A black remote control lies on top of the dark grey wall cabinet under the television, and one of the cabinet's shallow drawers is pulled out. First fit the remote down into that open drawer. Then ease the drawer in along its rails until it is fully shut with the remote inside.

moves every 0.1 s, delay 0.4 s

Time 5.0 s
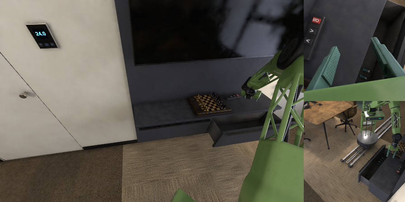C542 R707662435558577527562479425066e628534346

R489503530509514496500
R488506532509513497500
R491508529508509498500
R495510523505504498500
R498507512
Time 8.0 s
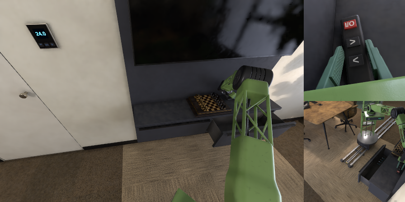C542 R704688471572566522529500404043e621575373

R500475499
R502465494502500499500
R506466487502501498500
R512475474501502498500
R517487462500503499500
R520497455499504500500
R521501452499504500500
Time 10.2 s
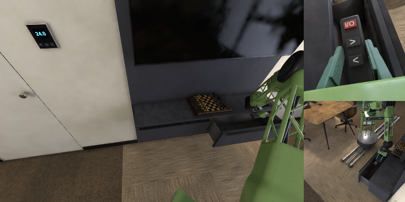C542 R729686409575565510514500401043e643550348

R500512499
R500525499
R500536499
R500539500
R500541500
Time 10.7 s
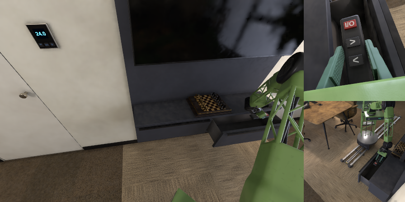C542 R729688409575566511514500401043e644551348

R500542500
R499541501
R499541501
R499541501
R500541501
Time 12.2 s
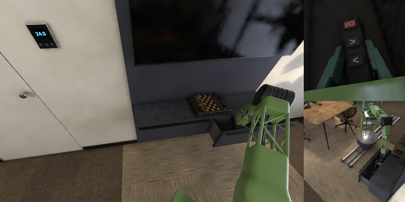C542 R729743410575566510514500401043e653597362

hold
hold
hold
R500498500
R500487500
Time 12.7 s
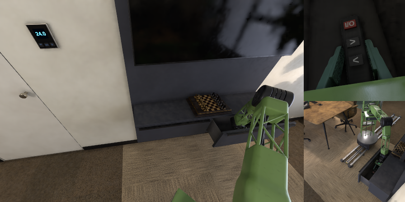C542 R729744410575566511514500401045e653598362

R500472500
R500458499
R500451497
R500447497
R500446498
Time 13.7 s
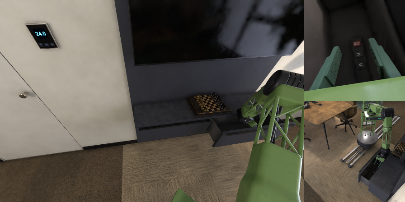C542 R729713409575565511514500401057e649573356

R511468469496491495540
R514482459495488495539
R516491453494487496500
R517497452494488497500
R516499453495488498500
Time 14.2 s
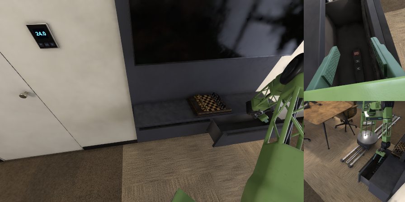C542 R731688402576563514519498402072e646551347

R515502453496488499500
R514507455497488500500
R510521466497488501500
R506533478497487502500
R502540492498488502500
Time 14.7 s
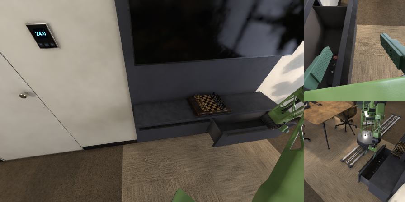C542 R739684377576560525541487410104e657541330

R499538501499490502500
R497527513
R498514517500498500500
R498505513500499500500
hold
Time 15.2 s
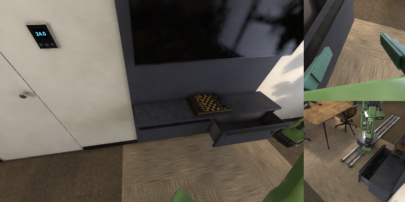C542 R742698365567564538560484422104e672546319

hold
hold
R498500508
R497500517
R496500528
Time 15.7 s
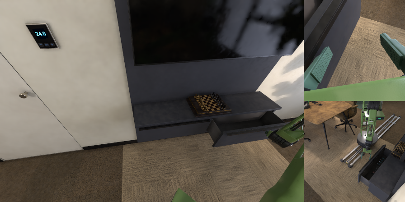C542 R742704370565564540563484424104e674554322

R494500535
R493499539
R493499539
R494499539
R494500539
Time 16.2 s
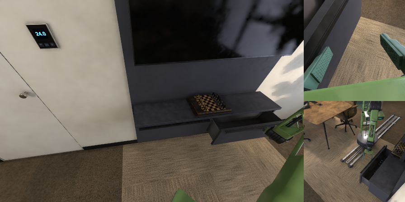C542 R741704378565564540563484424103e671555326

R494500533
R495500526
R497499519
R497499514
R498499509
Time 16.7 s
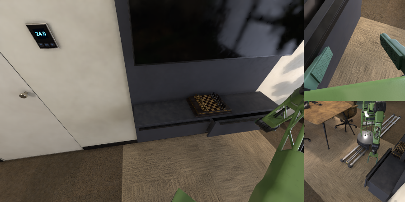C542 R738704398565564540563484424104e664558337

R499500507
R500500505
R500500504
hold
R500500502
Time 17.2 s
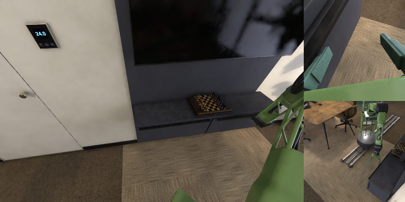C542 R737704406565564540563484424104e660561341

hold
R500500502
hold
hold
R500500501
R500500502
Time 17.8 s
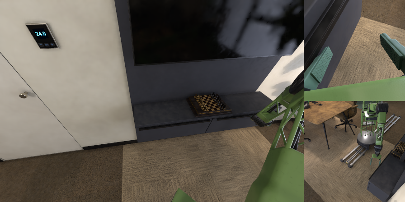C542 R737704407565564541563484424104e660561342

hold
R500500502
hold
R500500502
hold
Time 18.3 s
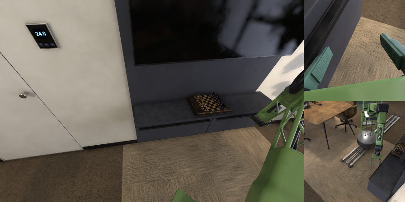C542 R736704408565564541563484424103e660561342

hold
R502499490
R504498477
R506494463
R507489455
R507481453
R507478457
R505479467
R504483477
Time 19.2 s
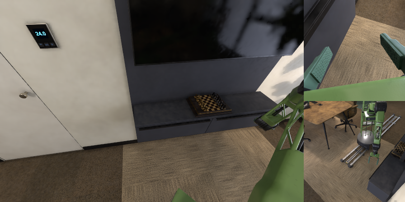C542 R738703397565564541563484424104e662558337

R502491489
hold
hold
hold
hold
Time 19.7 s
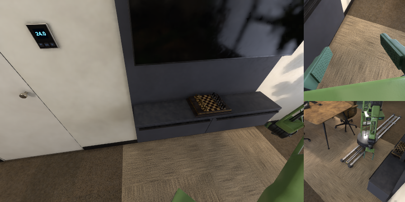C542 R740692379565564541563484424104e666546324

hold
hold
hold
hold
hold
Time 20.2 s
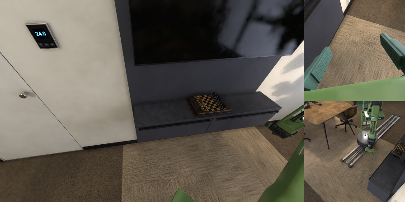C542 R741692379565564540563484424104e666545323

hold
hold
hold
hold
hold
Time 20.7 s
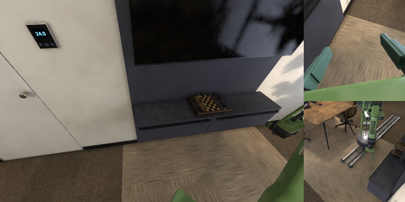C542 R741692379565564540563484424104e666545324

done
